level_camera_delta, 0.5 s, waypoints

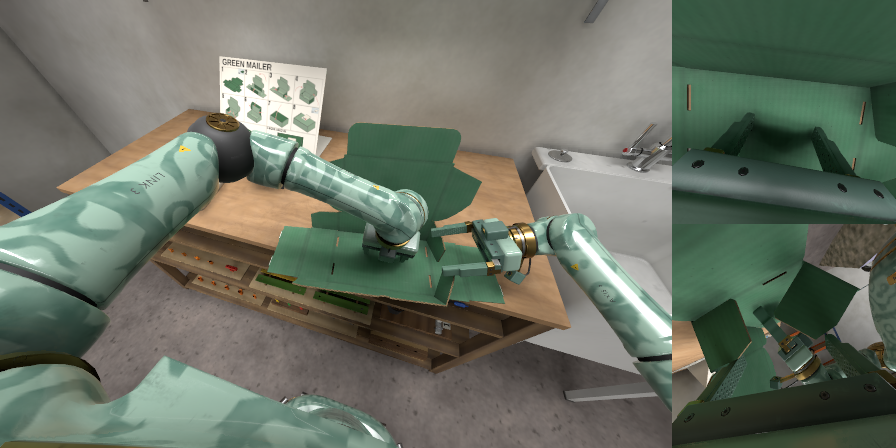R 228 404 268, -94 34 7, -16 -22 -96, 109. L 122 480 307, 7 96 26, 96 0 -27, 80. Base. Head 17 50. Camera 1297, 0 77 64, 100 0 0

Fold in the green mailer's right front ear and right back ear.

R495515476513499498499 L500509499499501499500 B500500500
